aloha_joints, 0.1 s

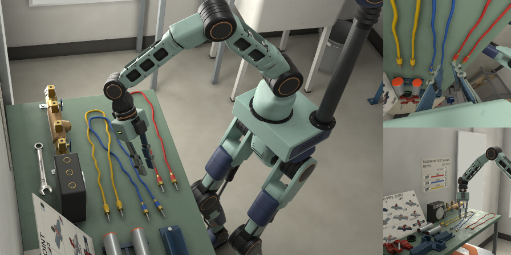R joints 18 42 -7 95 31 65 33, 485 -72 935, -12 47 -87, -97 -25 -1, 28. Torso joints 392. Camera 1224 813 2307, -50 -49 -71, -78 61 13
[0.307, 0.733, -0.124, 1.664, 0.532, 1.142, 0.583, 0.20, 0.392]

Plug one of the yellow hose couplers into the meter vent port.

[0.382, 0.771, -0.060, 1.637, 0.728, 1.078, 0.727, 0.20, 0.393]
